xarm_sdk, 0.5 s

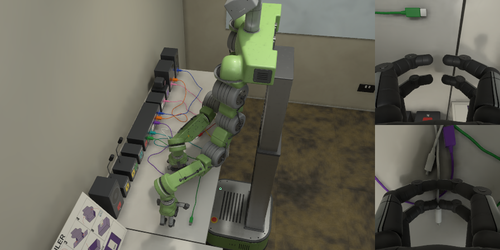R 329 215 875, 9 -24 -97, -94 -35 0, 0, tips 18 -6 132, 18 5 132, -18 8 131, -18 -7 131. L 275 545 925, 0 0 -100, -1 100 0, 13, tips 19 15 130, 18 -15 131, -18 -15 130, -18 15 131. Base. Camera -31 1261 2249, 20 -69 -70, -97 -24 -4
right.set_servo_cartesian([329.2, 214.8, 874.5, -179.7, -14.7, -69.4])
right.set_gripper_position(0)
right.move_thumb(18.2, -5.6, 131.6)
right.move_index(18.4, 5.2, 131.9)
right.move_middle(-18.4, 8.4, 130.6)
right.move_ring(-18.4, -7.5, 130.5)
left.set_servo_cartesian([275.2, 544.6, 924.8, -179.9, -0.1, -179.6])
left.set_gripper_position(89)
left.move_thumb(18.7, 14.6, 130.1)
left.move_index(18.4, -14.6, 130.6)
left.move_middle(-18.4, -14.7, 130.3)
left.move_ring(-18.4, 14.8, 130.6)
base.move(0.0, 0.0, 0.0)

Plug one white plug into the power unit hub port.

right.set_servo_cartesian([329.1, 214.2, 883.0, -179.8, -14.8, -69.4])
right.set_gripper_position(4)
right.move_thumb(18.1, 4.0, 125.0)
right.move_index(18.4, -9.3, 122.3)
right.move_middle(-18.4, -3.1, 123.1)
right.move_ring(-18.4, 4.1, 123.0)
left.set_servo_cartesian([275.1, 544.5, 924.9, -180.0, -0.1, -179.6])
left.set_gripper_position(91)
left.move_thumb(18.7, 14.8, 130.2)
left.move_index(18.4, -14.8, 130.7)
left.move_middle(-18.4, -15.0, 130.4)
left.move_ring(-18.4, 15.1, 130.8)
base.move(-0.1, 0.0, 0.0)
